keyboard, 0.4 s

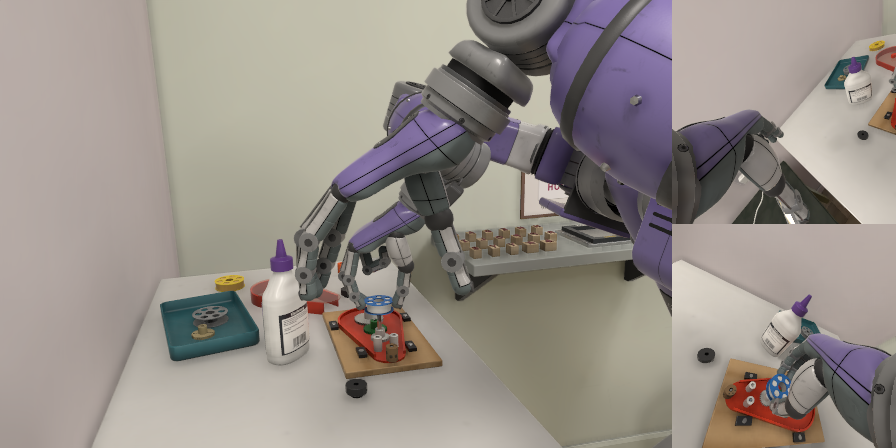R 45 287 738, 0 100 0, -98 0 22, 34, tips 15 22 124, 24 70 125, 6 71 125, -10 42 56. L 34 153 435, 0 100 0, 98 0 -20, 96, tips 15 12 123, 21 -106 124, 4 -106 125, -13 -107 122. Base. Camera 1261, -1 23 97, 100 5 0

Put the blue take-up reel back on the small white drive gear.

R> a2 f21 x15
